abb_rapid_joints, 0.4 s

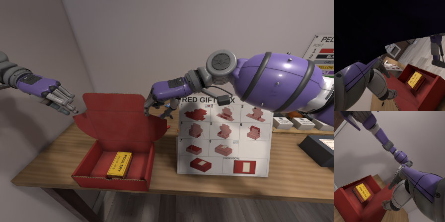R joints 121 32 -83 93 132 -49 -65, 494 76 244, 13 43 -89, -32 87 37, 22, tips 15 20 124, 15 72 125, 7 43 75, -10 40 65. L joints 117 69 -77 64 146 -101 -102, 484 357 244, 17 -42 -89, 26 89 -37, 24, tips 15 -20 124, 15 -74 125, 6 -43 74, -10 -41 66. Torso joints 393. Base. Head 6 34. Camera 186 9 471, 82 8 -56, 10 -100 0
T_ROB_R: MoveAbsJ [120.8,31.7,-83.5,92.9,132.2,-49.4,-64.5], vmax, fine, tool0;
T_ROB_R: g_MoveTo 22.2;
T_ROB_R: Set_thumb [15.2,20.2,124.4];
T_ROB_R: Set_index [15.3,71.6,125.2];
T_ROB_R: Set_middle [6.7,43.0,74.5];
T_ROB_R: Set_ring [-10.0,40.1,65.5];
T_ROB_L: MoveAbsJ [117.1,68.7,-76.6,63.8,146.1,-100.9,-102.1], vmax, fine, tool0;
T_ROB_L: g_MoveTo 23.7;
T_ROB_L: Set_thumb [15.3,-19.8,124.2];
T_ROB_L: Set_index [14.9,-73.6,125.1];
T_ROB_L: Set_middle [6.1,-43.4,74.4];
T_ROB_L: Set_ring [-9.9,-40.6,66.3];
Set_torso [392.9];
Set_base [0.0,0.0,0.0];
Set_head [5.6,34.4];

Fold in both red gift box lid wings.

T_ROB_R: MoveAbsJ [117.0,23.8,-77.2,76.0,136.2,-63.3,-81.9], vmax, fine, tool0;
T_ROB_R: g_MoveTo 24.4;
T_ROB_R: Set_thumb [15.4,19.1,124.2];
T_ROB_R: Set_index [15.5,73.7,124.9];
T_ROB_R: Set_middle [6.7,43.1,74.8];
T_ROB_R: Set_ring [-10.0,40.1,66.5];
T_ROB_L: MoveAbsJ [118.6,55.8,-75.4,43.5,143.4,-113.6,-113.7], vmax, fine, tool0;
T_ROB_L: Set_thumb [15.4,-19.5,124.2];
T_ROB_L: Set_index [14.7,-73.7,125.1];
T_ROB_L: Set_middle [6.0,-44.2,74.0];
T_ROB_L: Set_ring [-10.0,-40.6,66.4];
Set_base [0.0,-0.1,0.0];
